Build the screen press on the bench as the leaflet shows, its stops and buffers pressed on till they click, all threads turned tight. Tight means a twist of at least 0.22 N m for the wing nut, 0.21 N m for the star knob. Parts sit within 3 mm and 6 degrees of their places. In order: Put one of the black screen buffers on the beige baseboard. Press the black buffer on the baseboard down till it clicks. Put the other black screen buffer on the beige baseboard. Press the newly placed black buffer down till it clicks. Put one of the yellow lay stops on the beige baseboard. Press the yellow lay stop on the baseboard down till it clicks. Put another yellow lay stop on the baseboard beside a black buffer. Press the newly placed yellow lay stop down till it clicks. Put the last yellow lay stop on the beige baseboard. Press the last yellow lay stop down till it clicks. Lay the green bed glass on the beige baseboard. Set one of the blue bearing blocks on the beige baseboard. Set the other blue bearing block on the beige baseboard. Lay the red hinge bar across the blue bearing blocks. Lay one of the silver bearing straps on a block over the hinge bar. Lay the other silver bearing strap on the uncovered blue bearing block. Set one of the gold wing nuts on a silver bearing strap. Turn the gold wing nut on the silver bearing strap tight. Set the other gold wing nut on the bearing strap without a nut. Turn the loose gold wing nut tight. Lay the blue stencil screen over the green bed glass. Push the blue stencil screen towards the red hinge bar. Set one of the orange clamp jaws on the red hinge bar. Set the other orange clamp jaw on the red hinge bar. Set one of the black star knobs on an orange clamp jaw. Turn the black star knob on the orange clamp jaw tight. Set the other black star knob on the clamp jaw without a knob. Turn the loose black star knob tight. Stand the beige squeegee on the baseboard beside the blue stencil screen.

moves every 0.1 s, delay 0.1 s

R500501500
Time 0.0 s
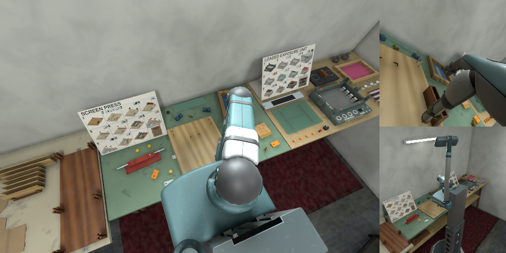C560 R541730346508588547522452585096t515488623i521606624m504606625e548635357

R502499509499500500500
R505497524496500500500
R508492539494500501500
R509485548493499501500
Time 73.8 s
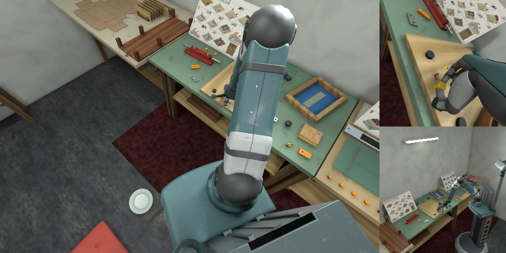C560 R549689401501600501517499599008t517528607i518559607m506544565e542556339

R502507502503498499500
R502508501502499499500
R502507501
R502505501
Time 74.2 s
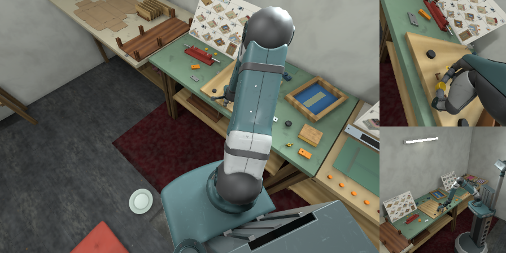C560 R549690401502600504516496599008t517528607i518559607m506544565e542558341

hold
hold
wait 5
R502503500
R502505500
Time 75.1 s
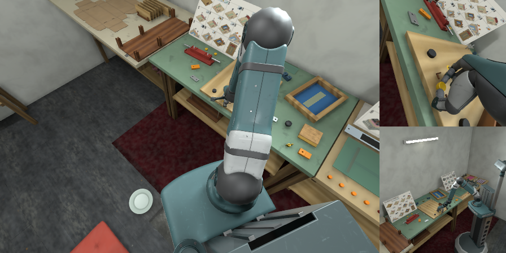C560 R549691401502600504516496599008t517528607i518558607m506544565e542558341

hold
hold
hold
Ri501498499
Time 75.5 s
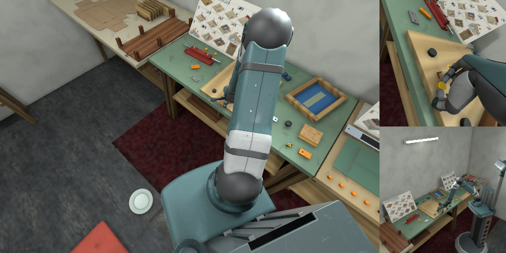C560 R549692401502600504516496599008t517528607i518558607m506544565e542559341

Rt499500500i500499500
Rt500498500i500502500
Rt499495500i499504500
Rt500494501i499509499m500499502
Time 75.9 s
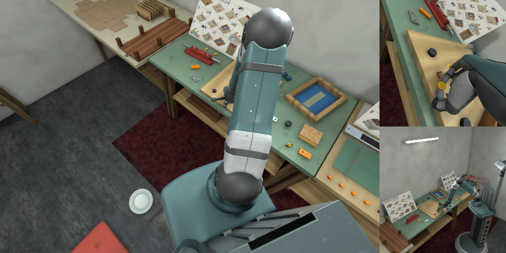C560 R549692401502600504516496599010t517527607i518560608m506544565e542559341

Rt500496500i499508500m500499505
Rt500502500i499505500m500499507
Rt501503499m500500506
R501499501m500500505
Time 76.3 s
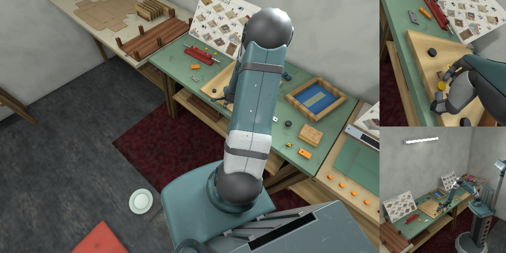C560 R549692401502600504516496599017t517524607i517568607m506543570e542559341

R501493501
R501491501
R501495501
hold
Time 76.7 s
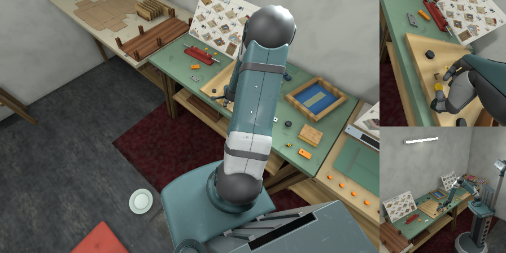C560 R548689400502600504516496599015t517526606i517568607m506543574e541557339

R501501501
hold
Rt500504500i500495500
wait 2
Rt500502500i500495500
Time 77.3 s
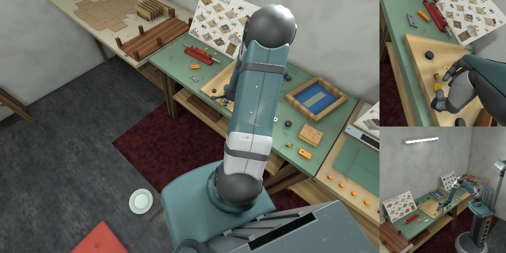C560 R548689400502600504516496599011t517528606i517565608m506543574e541556338

Rt500502500i500495500
Rt500498500i501495500
Rt500496500i501495500
Ri501495500
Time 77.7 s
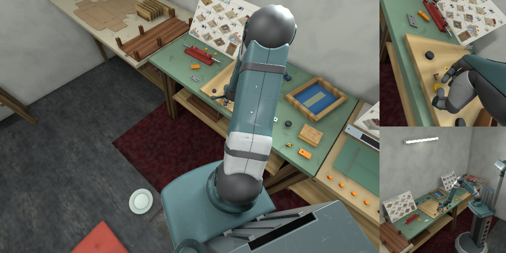C560 R549689401502600504516496599006t517530606i518560608m506543574e542556339

Ri500495500
Ri500495500
Rt500501500i500499500
Rt500504499i500498498m500500499
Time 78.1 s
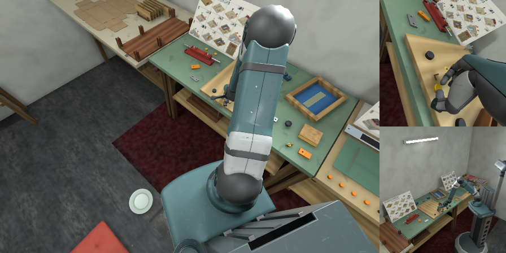C560 R549689401502600504516496599007t517526606i519554608m506543574e542556339

Rt500504500i500497499m500500501
Rt500505500i500497500
Rt500504501
Rt500505500m500501500
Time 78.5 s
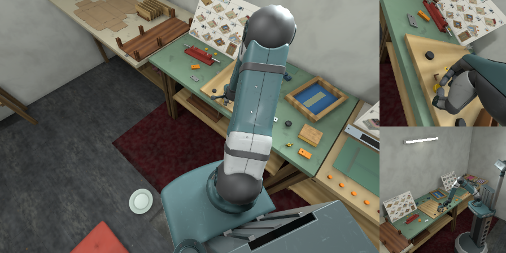C560 R549689401502600504516496599001t517532606i519551608m506543574e542557339

Rt500505500
Rt500505500
Rt500505500
Rt500505500
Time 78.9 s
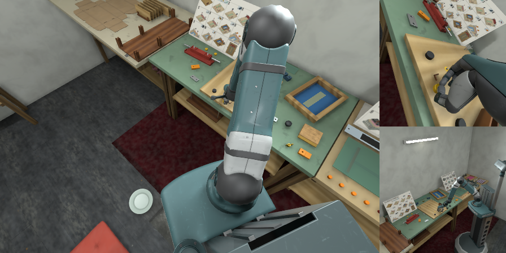C560 R549689401502600504516496599000t517537607i519551608m506544574e542557339

Rt500505500
Rt500501499i500499499
Rt501502498i501497498m500500498
R501503500m500500497
R501506499m500500497
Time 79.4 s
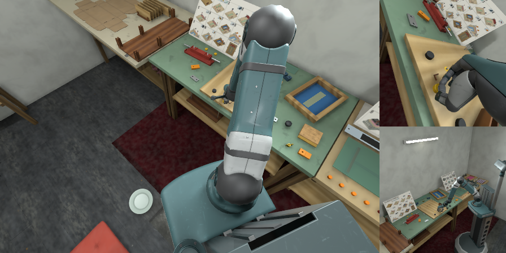C560 R549689401502600504516496599000t517540606i519551608m506544573e542556339

R501508499m500500497
R501509500i500498499m500500497
R501510500t500503499i500497499
R501512500m500500497
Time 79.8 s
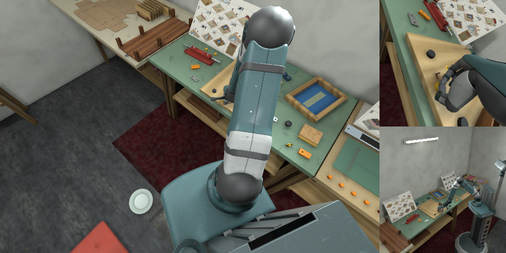C560 R549690401502600505516495599000t517540606i520551607m507544569e542557340

R502513501t501503499m500500497
Rm500500497
R504512501
Rm500500498
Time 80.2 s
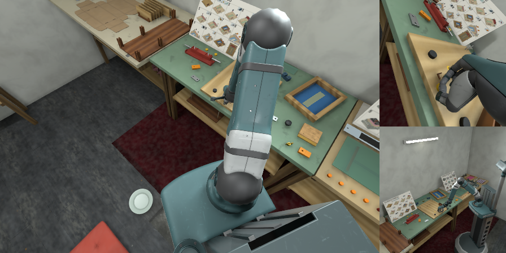C559 R550690404502600505516494599000t517540605i519551606m507544566e545559345

hold
R509507502t501501500i500499500m500501500
R509498502t501494503i499507502m500500504
R509486501t500488502i498515501
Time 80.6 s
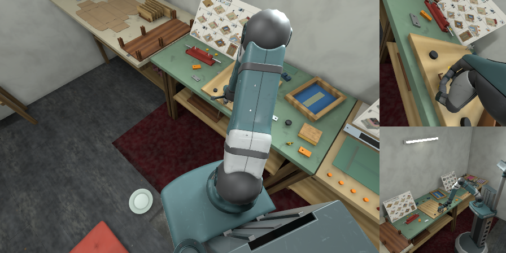C559 R550690405502600504516495599000t517540605i519551606m507544565e546559347

R509472500500499500500t499485500i498515500m500499508
R508463499t500489500i498514500
R505459499t500493501m499500505
R503462498t500497500
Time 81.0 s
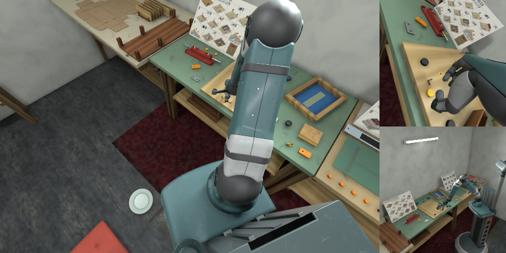C560 R549678403502600504516495599016t517525607i517568608m507543573e542552336

R502470497i500501500m500500501
R502480497
hold
hold
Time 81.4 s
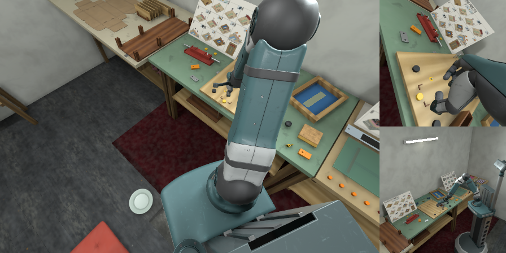C560 R548667400502600504515495599019t517523606i517571608m506543574e538543322

hold
R501502502
hold
hold
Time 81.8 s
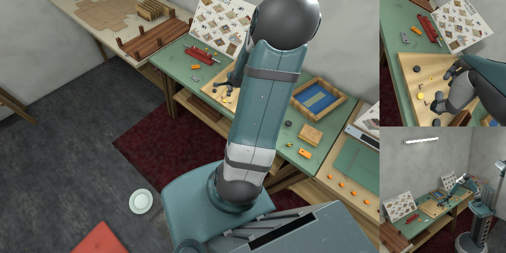C560 R549666401503600505515495599019t517523606i517571608m506543574e540542324

R504505505
hold
hold
R508504505
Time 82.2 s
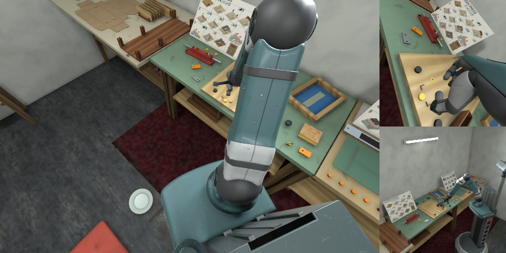C559 R550666404503600504515495599019t517523606i517571608m506543574e543543329

hold
R510503504
R512503503
R514502502500501501500
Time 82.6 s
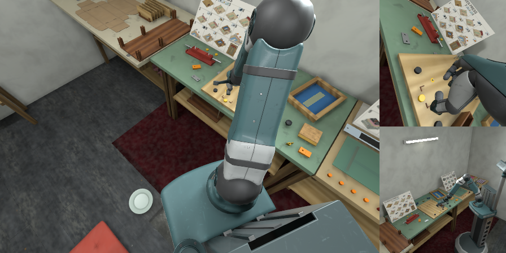C559 R551667406503600504516495599019t517523606i517571608m506543574e543544331

R513502501
R510501500
hold
hold
